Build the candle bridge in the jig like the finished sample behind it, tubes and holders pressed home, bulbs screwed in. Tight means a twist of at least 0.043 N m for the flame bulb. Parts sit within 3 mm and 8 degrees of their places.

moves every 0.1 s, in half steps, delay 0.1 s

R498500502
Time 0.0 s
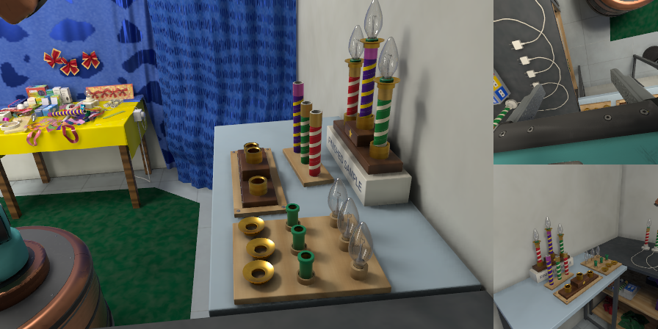C527 R406529357500600500491500600110

R507502509500498500500
R522506518500496500500
R547512535500488500500
R573520552500478500500
R596524566500470500500
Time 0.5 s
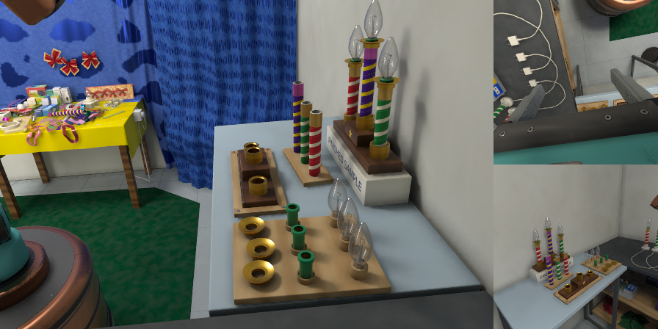C527 R411530360500600500487500599110

R607528575500464498500
R610528580500460498500
R612528580500456498500
R612528580500454500500
R612528580500452500500
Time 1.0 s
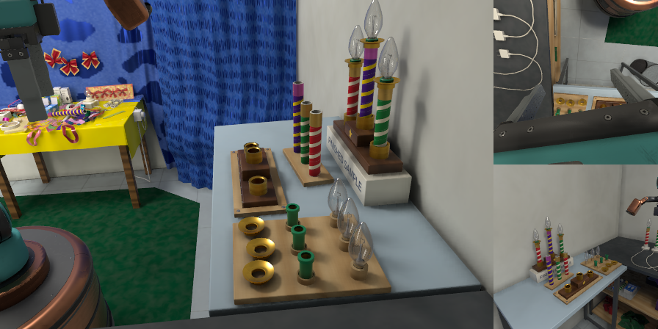C527 R434535375500600500460500592110

R612528580502452500500
R611528578502452498460
R611528578502452498460
R609528576500452498460
R609528576500452498471
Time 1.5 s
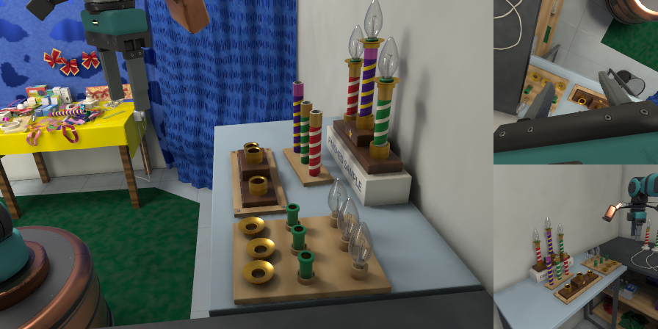C527 R457541391500600500431500573063

R607528575500452498500
R607528575502452500500
R607528575502450500500
R607528575500450500500
R607528575500452498500
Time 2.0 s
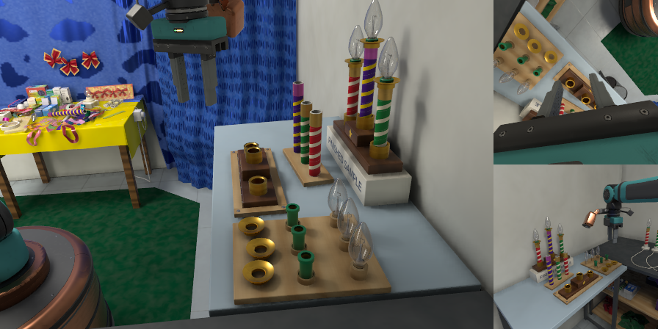C527 R480547406499600500410500544045

R609528578500452498500
R611528578502452498500
R613528578500452500500
R612528580500454500500
R612530580500456500500
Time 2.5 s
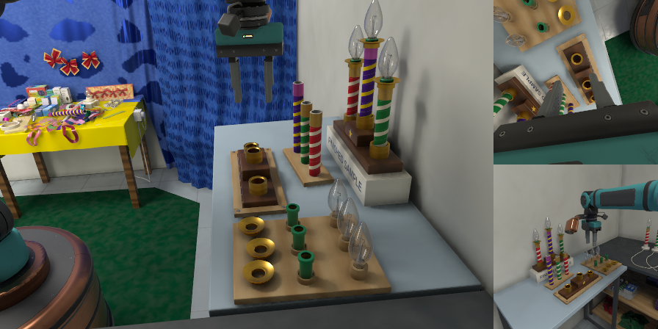C527 R504552422500600500401500510045

R612530580500456500500
R609532578500460498500
R605532575500462498500
R586534561500470498500
R562534545500480500500
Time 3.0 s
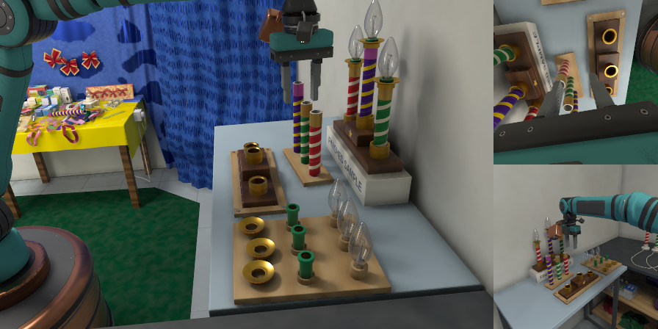C527 R527559437500600500402500480045

R536526526500490500500
hold
hold
hold
R498502502
hold
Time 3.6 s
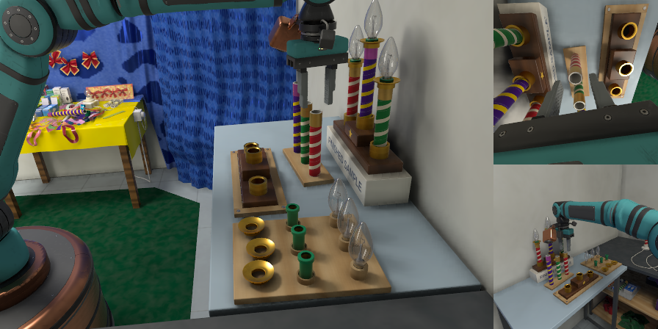C527 R533563442500600500403500474045

hold
R496502504
hold
hold
hold
R498504502
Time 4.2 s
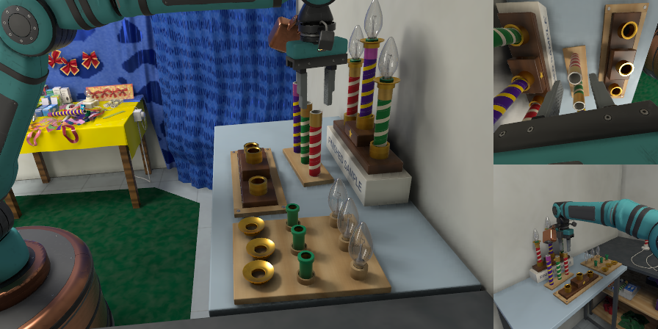C527 R533563442500600500403500474045

R500524502
R500548502500500500489
R500566500
R498570500
R498552502
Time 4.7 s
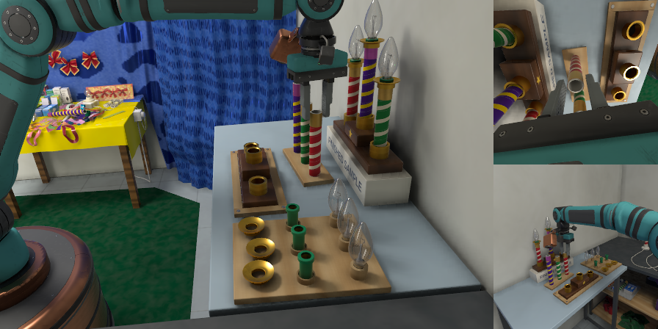C527 R534571442500600500403500474034

R498532502
hold
R498506502
hold
R498502502500500500466
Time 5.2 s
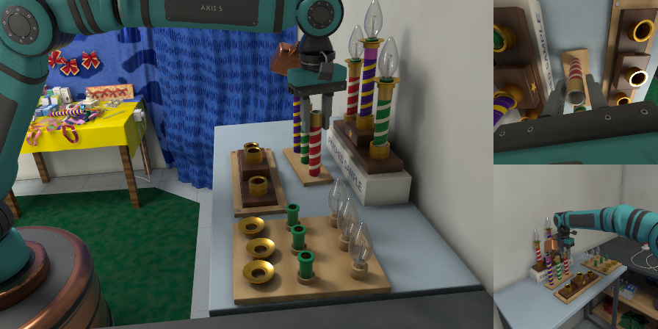C527 R533577442500600500403500474034

hold
hold
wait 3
R498484502
R498466502
R498442504
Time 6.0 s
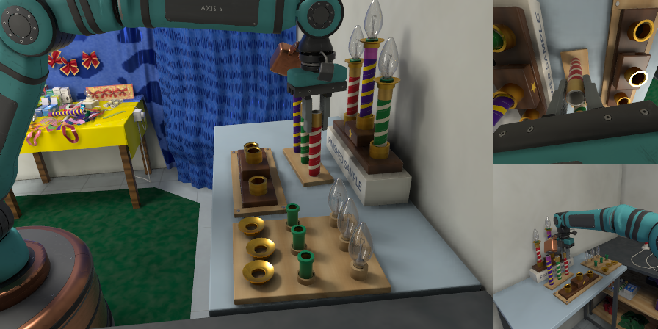C527 R534576442500600500403500474025

R493428505
R482428514
R469438523
R450454537
R435468548
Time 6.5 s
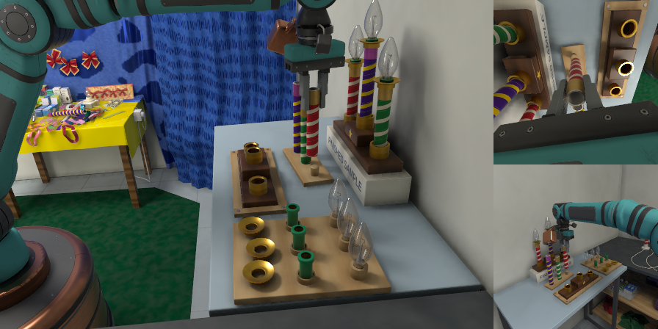C527 R531563443500600500403500474025

R418482558
R407494567
R398504574
R396510576
R402514572
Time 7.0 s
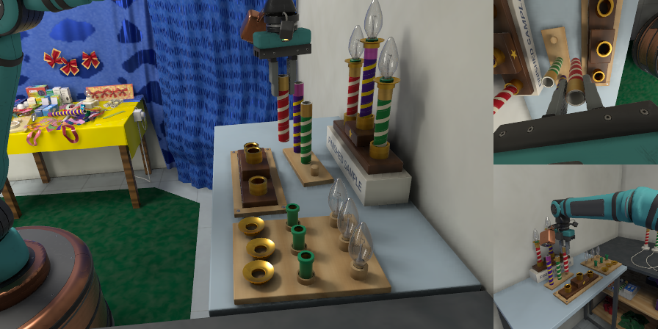C527 R515560455500600500403500474025

R413518563
R435522548
R457522530
R478516516
hold
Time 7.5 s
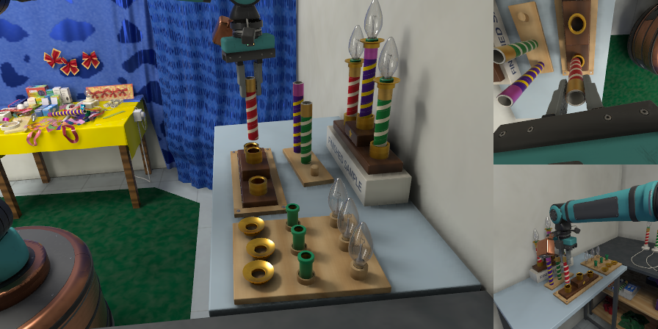C527 R499563467500600500403500474025

hold
R498500502
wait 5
R498498502
hold
hold
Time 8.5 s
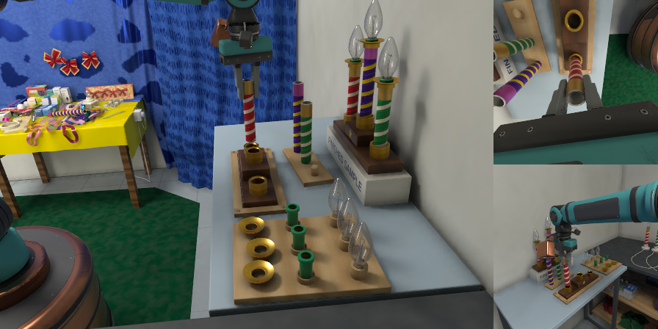C527 R498564467500600500403500474025

hold
R500508502
R500514502
R500524502
R498528502
R498534502
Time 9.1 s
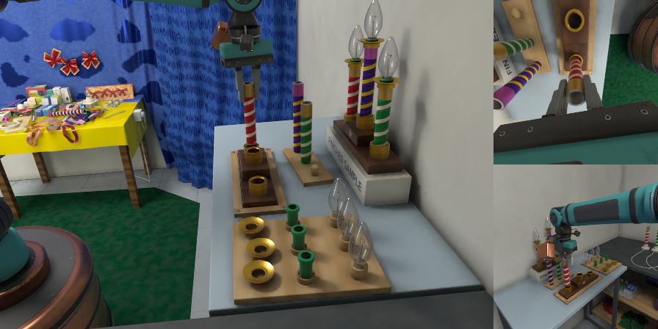C527 R498567467500600500403500474025

R498540502
R498542502
R498542502
R498540502
R498534502
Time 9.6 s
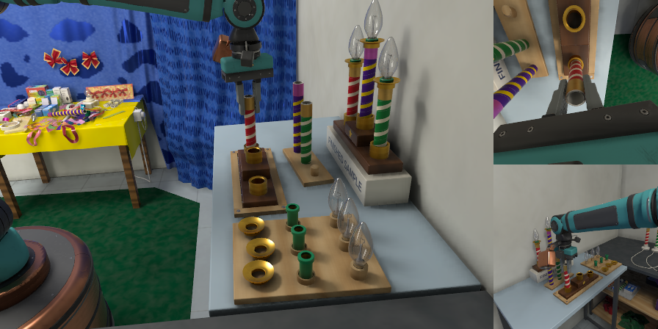C527 R498574467500600500403500474025

R498532502
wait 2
R500518502
R500504502
R498502502
R498502502500498500520
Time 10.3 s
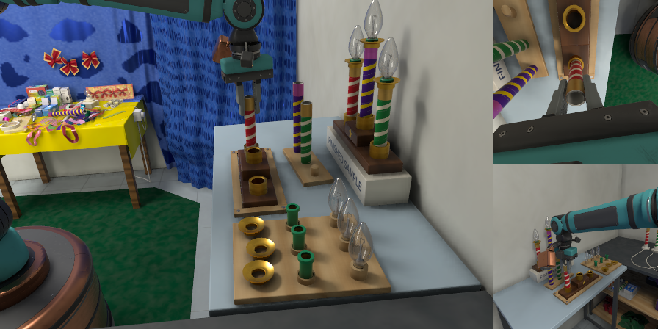C527 R498574467500600500403500474025

hold
hold
hold
R498496502
R498482502
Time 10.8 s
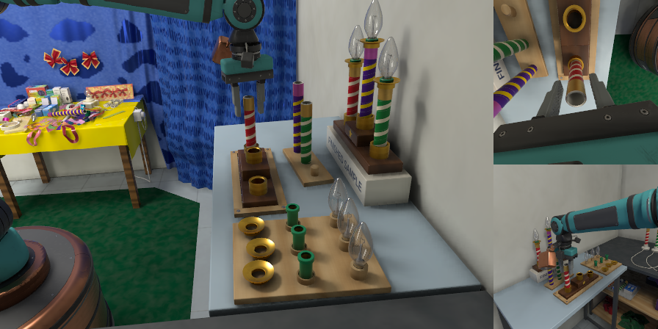C527 R498574467500600500404500473045

R498464502
R500432502
R502410502
R508398499
R515402495
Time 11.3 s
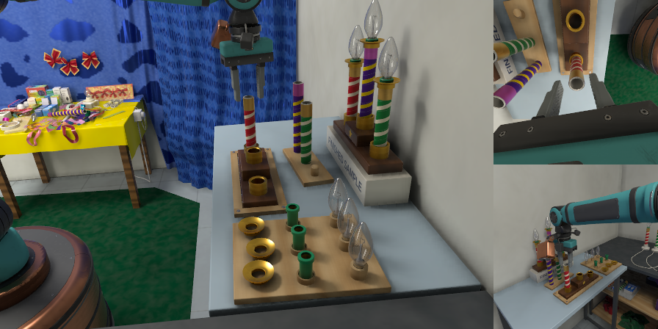C527 R499563467500600500404500473045

R529420493
R543442488
R558470486
R570496481
R585522477
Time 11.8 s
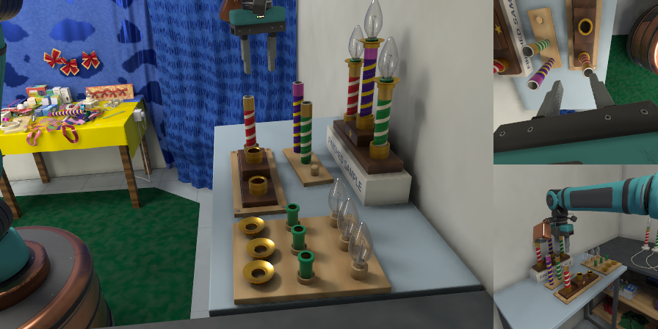C527 R507549465500600500404500473045

R595542472
R599556472
R593560473
R570554481
R543544488
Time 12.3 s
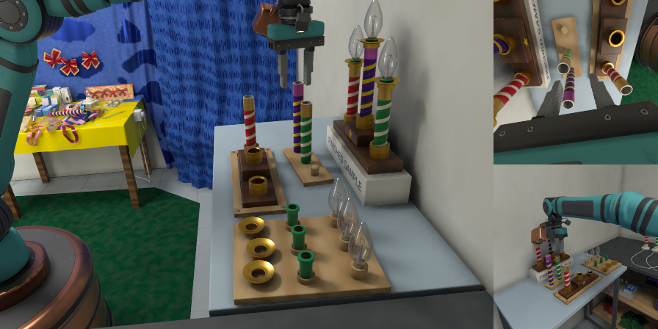C527 R527558459499600500404499473045

R521528494
hold
hold
hold
hold
R498514502
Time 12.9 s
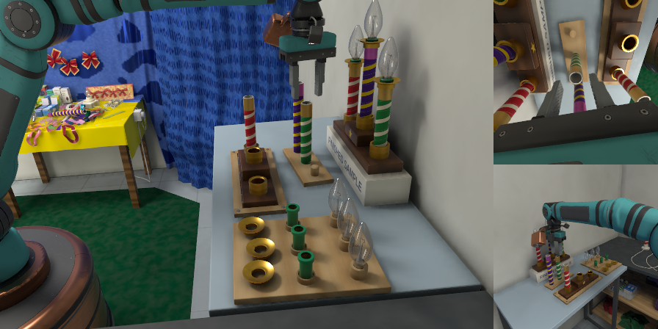C527 R531563458500600500404500473045

R498528502
R498546502
R496558502500500500489
R498556502
R496550502
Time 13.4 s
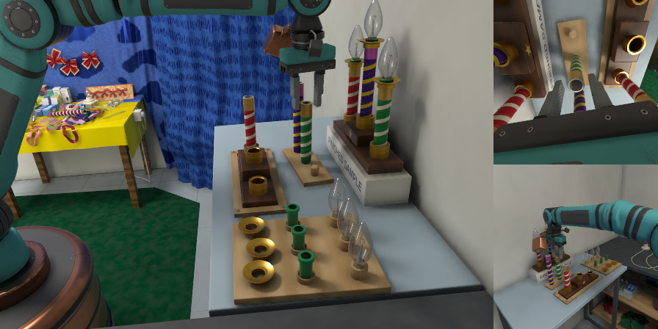C527 R531570458500600500404500473034

R498534502
R498522502
R498512502
hold
hold
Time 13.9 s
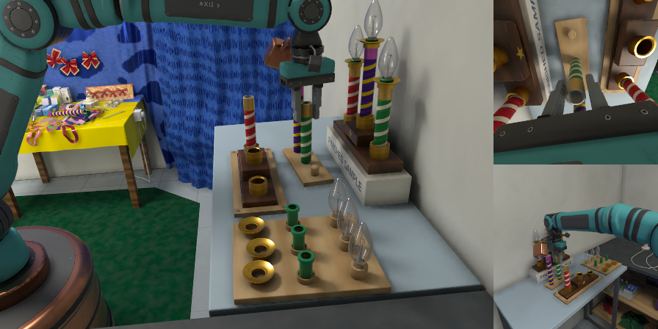C527 R531576458500600500404500473034

hold
R498500502500500500466
hold
hold
hold
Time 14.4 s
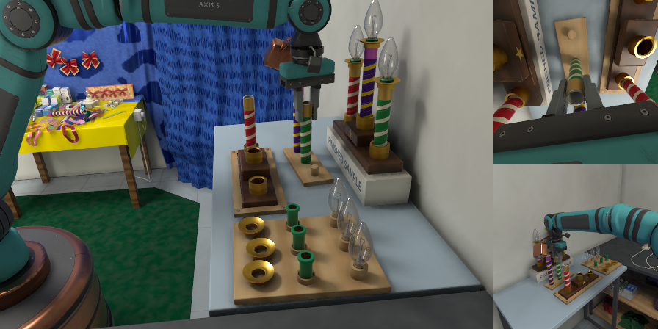C527 R531577458500600500404500473025

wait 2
R498484502
R498464502
R498442502
R494428499
R485428486
R473436471
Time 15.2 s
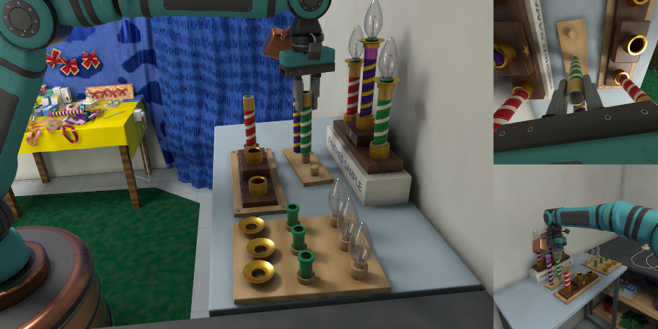C527 R531569458500600500404500473025

R457454453
R444468438
R430484422
R421496411
R415506405
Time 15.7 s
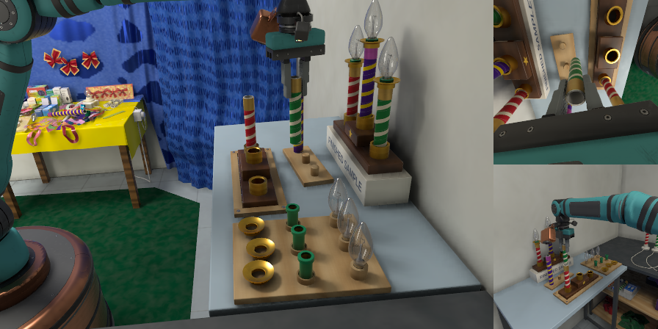C527 R522559447500600500404500473025

R415510403
R419514409
R426516418
R444520440
R464522462
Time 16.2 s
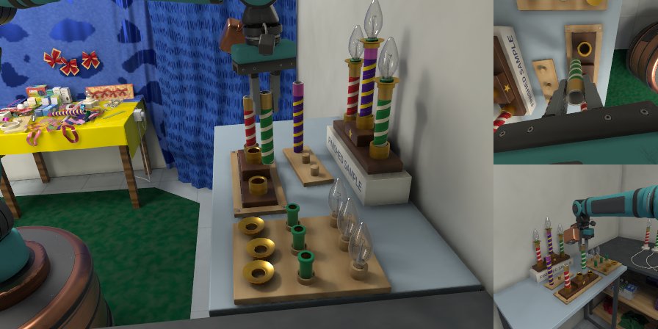C527 R505561428500600501404500473025

R482516482
hold
R496502500
hold
hold
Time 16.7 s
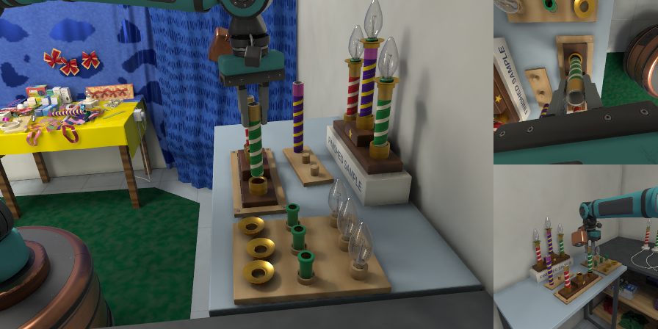C527 R501564423500600500404500473025

R500508502
R500514500
R500522500
R498526500
R498534502
R498540502
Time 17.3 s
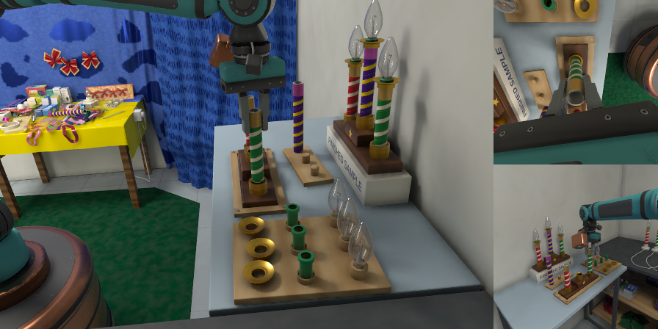C527 R501568422500600500404500473025

R498542502
R498542502
R498538502
R498532502
R500534502
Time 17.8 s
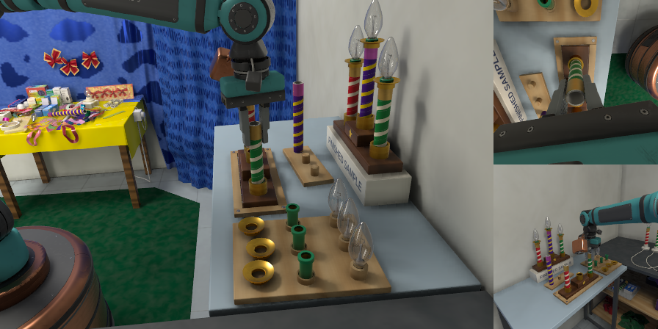C527 R501574423501600500404501473025

hold
R500532502
hold
hold
R500516502
R500506502
